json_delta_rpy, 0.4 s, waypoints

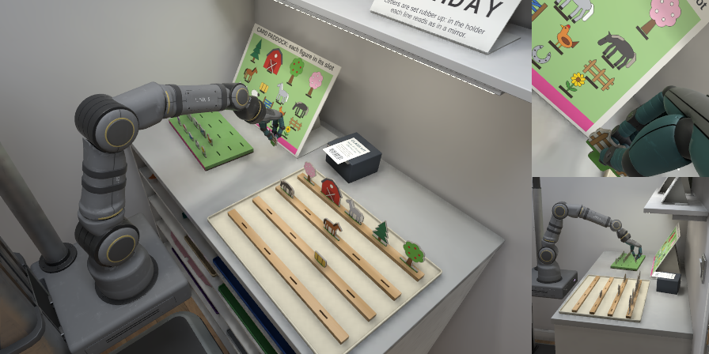R 562 77 120, 10 0 -100, 99 -5 10, 0, tips 14 34 104, 17 44 105, 3 44 105. Base. Camera 37 -617 769, 43 59 -68, 80 -59 -1

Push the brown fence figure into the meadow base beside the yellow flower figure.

{"arm": {"position": {"x": -68.9, "y": 97.0, "z": -16.2}, "rotation": {"roll": 0.2, "pitch": 0.3, "yaw": -0.7}, "thumb": {"thumb_x": 1.0, "thumb_y": 13.0, "thumb_z": -5.0}, "index": {"index_x": 0.5, "index_y": -8.9, "index_z": -3.3}, "middle": {"middle_x": 0.0, "middle_y": -4.0, "middle_z": -1.0}}, "base": {"forward": 0.3, "left": -0.1, "turn_left": 0.0}}
